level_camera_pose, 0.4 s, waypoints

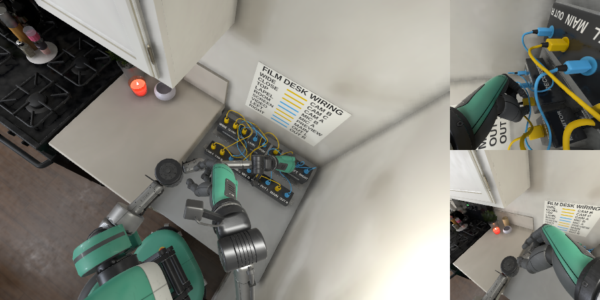R -28 521 134, -61 74 27, 41 0 91, 10, tips 15 29 124, 15 65 126, 6 43 74, -10 40 66, -22 39 59. L 362 944 326, 41 64 65, -88 10 46, 4, tips 9 -35 123, 15 -63 126, 7 -45 62, -10 -43 56, -22 -42 51. Base. Camera 1028, 8 93 36, 100 -8 0
R493630284439574527541500591010t500500500i500500500m500500500r500500500l500500500 L591736332541564565412510546004t500500500i500500500m500500500r500500500l500500500 B500500500

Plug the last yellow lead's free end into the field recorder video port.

R493631284439574527541500591010l501500499 L590738333539565565411508546000t509470487i507535483 B500500501
